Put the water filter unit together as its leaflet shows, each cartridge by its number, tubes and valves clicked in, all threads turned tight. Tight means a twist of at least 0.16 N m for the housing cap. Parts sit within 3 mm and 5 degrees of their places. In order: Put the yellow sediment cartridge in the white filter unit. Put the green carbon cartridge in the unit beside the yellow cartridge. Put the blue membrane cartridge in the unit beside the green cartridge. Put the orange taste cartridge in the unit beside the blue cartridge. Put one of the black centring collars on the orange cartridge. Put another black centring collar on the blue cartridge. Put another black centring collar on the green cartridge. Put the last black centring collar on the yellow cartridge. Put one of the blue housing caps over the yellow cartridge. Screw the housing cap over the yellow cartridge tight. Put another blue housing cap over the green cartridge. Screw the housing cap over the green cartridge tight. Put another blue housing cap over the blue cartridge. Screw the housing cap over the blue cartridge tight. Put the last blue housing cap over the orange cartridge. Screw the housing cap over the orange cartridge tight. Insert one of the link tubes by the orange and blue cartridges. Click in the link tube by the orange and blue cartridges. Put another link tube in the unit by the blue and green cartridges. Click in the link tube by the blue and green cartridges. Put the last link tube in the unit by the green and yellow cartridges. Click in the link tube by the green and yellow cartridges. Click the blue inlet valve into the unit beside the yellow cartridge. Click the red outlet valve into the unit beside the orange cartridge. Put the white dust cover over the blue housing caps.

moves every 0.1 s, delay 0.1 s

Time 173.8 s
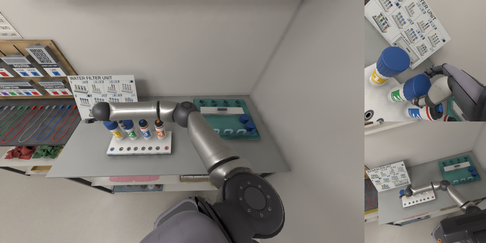C551 R423620348499600501499499600051t509507604i521569605m506571605r492535548e501575320 E469552

Rt509515499r500501499
hold
hold
hold
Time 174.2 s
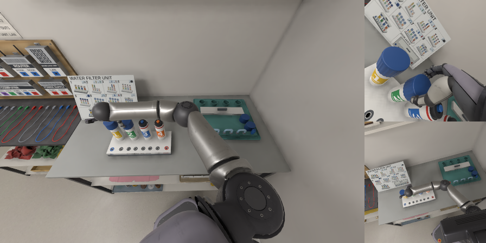C551 R423620348499600501496499600051t512507605i521570605m506571605r492536547e501575320 E469552

Rt506514499
Rt503507500i499497500m499496500
Rt500499500i500501500m500501500
Rt500498500i500502500m500502500
Rt500497500i500503500m500503500
Rt500497500i500504500m500504500
Rt500494500i499508500m500506500r500499502
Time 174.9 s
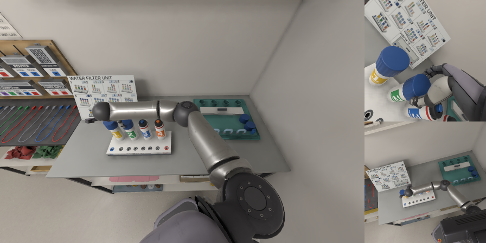C551 R424620348499600500496499600056t512504605i522572605m506574605r492536547e501575320 E469552

Rt501496500i499506500r500499504
Rr500500505
Rm499501500r500499505
Rr500499504
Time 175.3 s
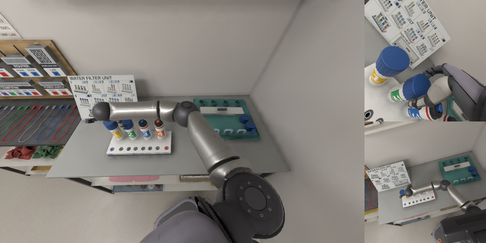C551 R424620348499600500497500600066t513500605i521579605m506579605r492535551e501575320 E469552

R500493499i499500500r500499503
R500484499t500499500i499501500m500501500
R502478499r500500501
R506477500r500500501
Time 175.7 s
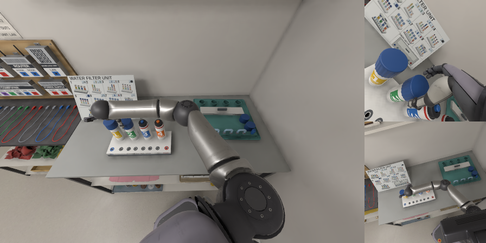C551 R423617348499600500496500600067t513500605i520579605m505579605r492534555e501574320 E469552

R518480502
R532483505500501500500
R547488509500503500500
R559491511500504500500
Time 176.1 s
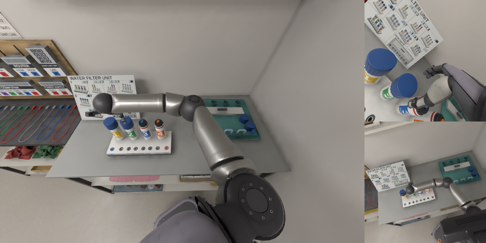C551 R431610350499600501497499600068t513499605i520580605m505580605r492534555e507570323 E469552

R565496512500505500500
R568499513500506500500
R568502513500507499500
R568504513499507499500
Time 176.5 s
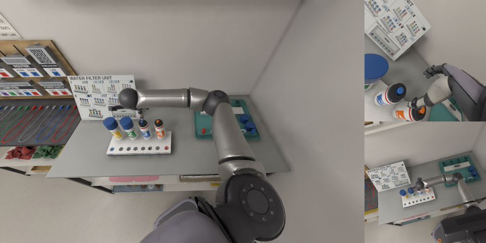C551 R453609354499600501503499600068t513499605i520580605m505580605r492534555e526568326 E469552

R568506513499507499500
R567507513500507499500
R567508513500508499500
R567509512500508500500
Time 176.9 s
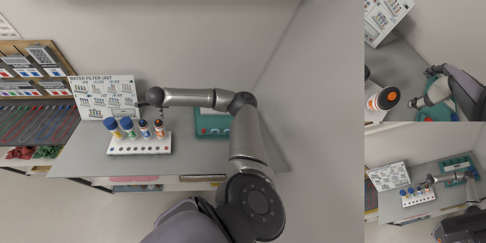C551 R476611360499600501512499599068t513499605i520580605m505580605r492534555e547568324 E469552

R567511512500508500500
R567512513500508500500
R567513513500509499500
R566514513500509499500
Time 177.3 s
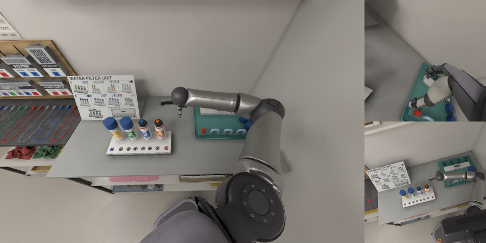C551 R499615365499600501521499598068t513499605i520580605m505580605r492534555e565568317 E469552

R566515513500509499500
R566515513500509500500
R566516513500509500500
R566516513500508500500
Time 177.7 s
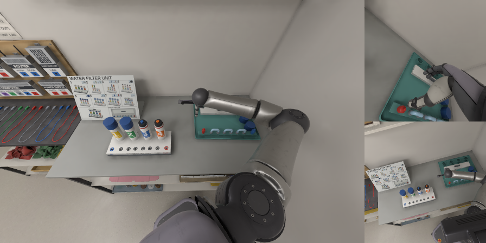C551 R522621370499600501532500595068t513499605i520580605m505580605r492534555e578570307 E469552

R565517513500508500500
R565517513500508500500
R565518513500508499500
R565518513500508499500
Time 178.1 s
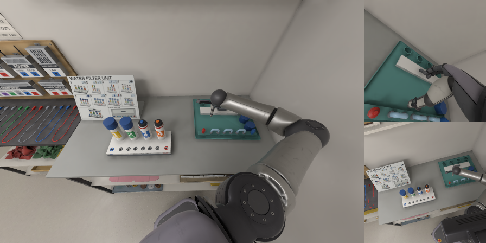C551 R545627375499600500541500591068t513499605i520580605m505580605r492534555e586571298 E469552

R565519513500508499500
R565520513500508500500
R565520513500508500500
R565521513501507500500
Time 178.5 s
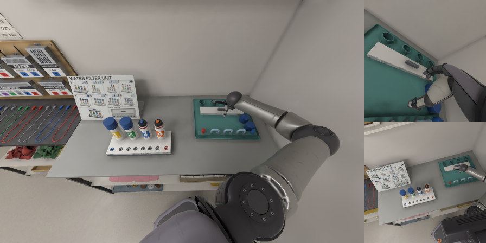C551 R568634380500600500549500587068t513499605i520580605m505580605r492534555e589572293 E469552

R564521513501506500500
R564522513501506499500e495499509
R560522512500505499500
R555523511500504499500
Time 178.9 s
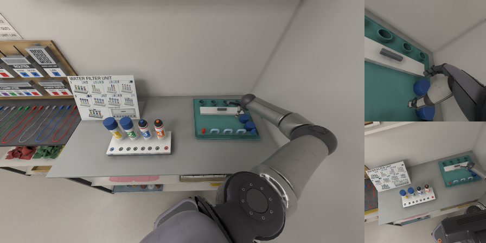C551 R590642384499600500556500583068t513499605i520580605m505580605r492534555e588572293 E469552

R544521509501503499500e487509518
R532519507e487510516
R518514504e490509511
R508507501e493504506
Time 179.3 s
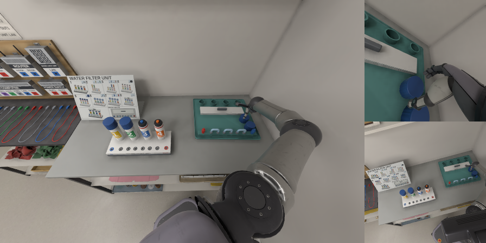C551 R605649387500600500558500581068t513499605i520580605m505580605r492534555e584573299 E469552

R502502500500500500500e497502503
Re498501501
hold
hold
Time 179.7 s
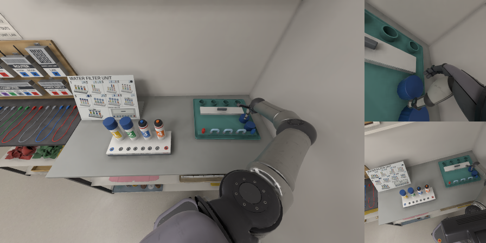C551 R607651388500600500558500581068t513499605i520580605m505580605r492534555e583575301 E469552

hold
R497503501
R496508502
R496512502
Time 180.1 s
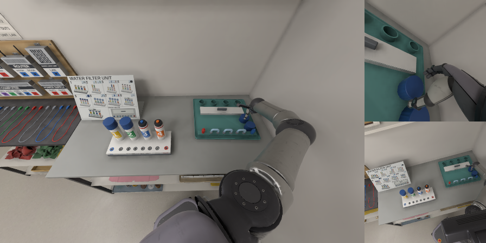C551 R606651388500600500558500581068t513499605i520580605m505580605r492534555e583575301 E469552

R497513501
R498512500
R499511499
R499507499
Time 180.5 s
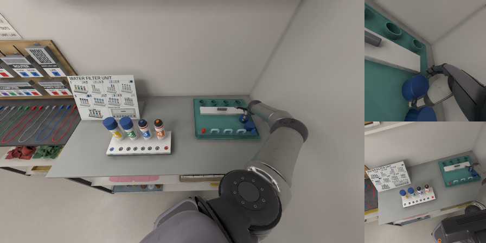C551 R606656389500600500558500581068t513499605i520580605m505580605r492534555e580577303 E469552

hold
hold
Rt500503500i500495500m500496500
Rt500504500m500495500
Rt500504500i500495500
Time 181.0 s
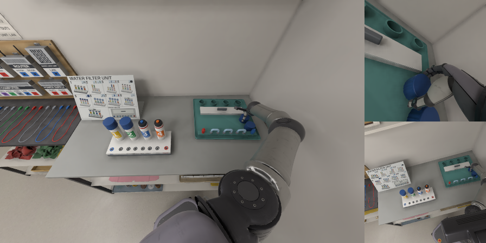C551 R606658389500600500558500581067t513500605i520579605m505579605r492534555e579578304 E469552

Rt500504500i500495500m500495500
Rt500504500i500495500m500495500
Rt500504500i500495500m500495500
Rt500504500i500495500m500495500
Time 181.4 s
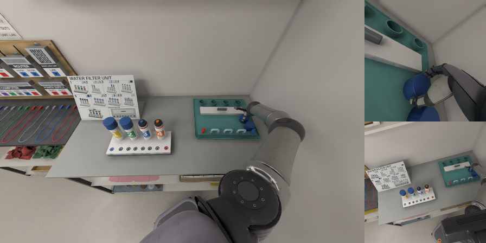C551 R606658389500600500558500581054t513505605i520572605m505572606r492534555e579578304 E469552

Rt499500500i500499500m500499500
Rt500508500i500496500m500496499r500500499
Rt501517499i500493500m500493499r500500497
Rt502524497i499490499m500490498
hold
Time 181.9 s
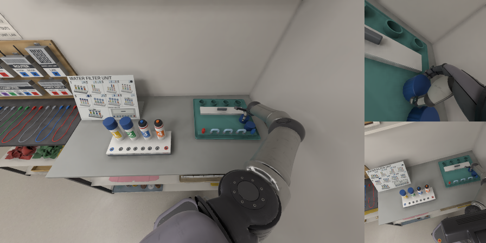C551 R606658389500600500558500581051t513506605i520569605m505570605r492534554e579578304 E469552

Rt501523497i499488499m500488498r500500498
Rt501522497r500500498
Rr500500498
Rr500500498
hold
Rr500500498
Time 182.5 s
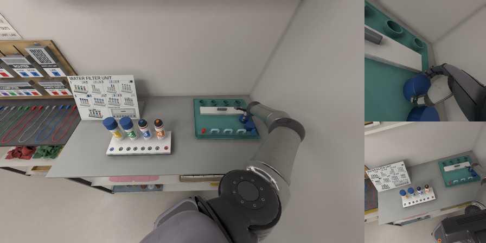C551 R606658389500600500558500581050t513508605i520569605m505570605r492534550e579578304 E469552

hold
R498499499
Rr500501499
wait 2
R498491499
R495484499r499501499
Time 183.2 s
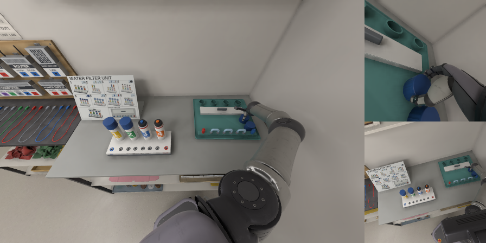C551 R605658389500600500558500581050t513508605i520569605m505570605r492535548e579578304 E469552

R486478496499499500500
R475475494500498500500
R461472490500496500500
R451469488500493500500
